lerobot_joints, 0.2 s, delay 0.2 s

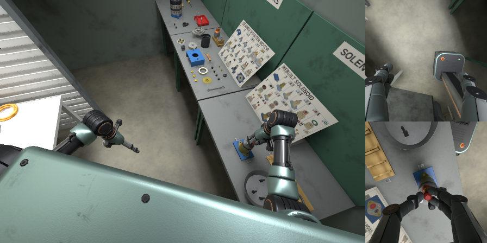R joints 13 5 86 7 -99 -104, 487 -266 945, 0 3 -100, -24 97 3, 8, tips 0 -12 146, 12 11 147, -12 13 147. L joints -27 44 123 38 -88 113, 293 359 979, 0 0 -100, 0 -100 0, 126, tips 0 75 145, 12 -74 147, -12 -74 147. Torso joints 915. Base. Camera 118 17 1660, 49 12 -86, 25 -97 0
{"right_j1.pos": 12.7, "right_j2.pos": 5.4, "right_j3.pos": 86.3, "right_j4.pos": 7.0, "right_j5.pos": -98.9, "right_j6.pos": -104.0, "right_grip.pos": 6, "right_thumb_x.pos": 0.0, "right_thumb_y.pos": -12.4, "right_thumb_z.pos": 145.6, "right_index_x.pos": 11.5, "right_index_y.pos": 11.1, "right_index_z.pos": 146.7, "right_middle_x.pos": -11.5, "right_middle_y.pos": 13.4, "right_middle_z.pos": 146.7, "left_j1.pos": -26.9, "left_j2.pos": 44.4, "left_j3.pos": 123.3, "left_j4.pos": 38.5, "left_j5.pos": -88.3, "left_j6.pos": 112.7, "left_grip.pos": 100, "left_thumb_x.pos": 0.0, "left_thumb_y.pos": 75.1, "left_thumb_z.pos": 145.4, "left_index_x.pos": 11.5, "left_index_y.pos": -74.1, "left_index_z.pos": 146.5, "left_middle_x.pos": -11.5, "left_middle_y.pos": -74.1, "left_middle_z.pos": 146.5, "t1.pos": 915.1, "forward.pos": 0.0, "left.pos": 0.0, "turn_left.pos": 0.0}

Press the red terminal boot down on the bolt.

{"right_j1.pos": 12.8, "right_j2.pos": 5.5, "right_j3.pos": 87.7, "right_j4.pos": 7.1, "right_j5.pos": -100.4, "right_j6.pos": -103.8, "right_grip.pos": 3, "right_thumb_x.pos": 0.0, "right_thumb_y.pos": -10.8, "right_thumb_z.pos": 145.2, "right_index_x.pos": 11.5, "right_index_y.pos": 9.7, "right_index_z.pos": 146.2, "right_middle_x.pos": -11.5, "right_middle_y.pos": 11.8, "right_middle_z.pos": 146.1, "left_j1.pos": -26.9, "left_j2.pos": 44.4, "left_j3.pos": 123.3, "left_j4.pos": 38.5, "left_j5.pos": -88.3, "left_j6.pos": 112.7, "left_grip.pos": 100, "left_thumb_x.pos": 0.0, "left_thumb_y.pos": 75.2, "left_thumb_z.pos": 145.4, "left_index_x.pos": 11.5, "left_index_y.pos": -74.1, "left_index_z.pos": 146.5, "left_middle_x.pos": -11.5, "left_middle_y.pos": -74.1, "left_middle_z.pos": 146.5, "t1.pos": 915.1, "forward.pos": 0.0, "left.pos": 0.0, "turn_left.pos": 0.0}
